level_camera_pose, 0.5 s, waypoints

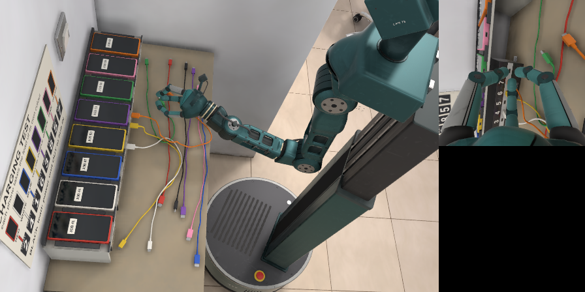R 3 1129 772, -84 42 36, 30 89 -34, 14, tips 0 -15 153, 13 8 152, -13 8 153. Base. Camera 1228, 15 87 47, 99 -17 0
R501782443416542536530589466014t500500500i500500500m500500500 B500500500

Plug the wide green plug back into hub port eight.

R506795455434553553523582447014
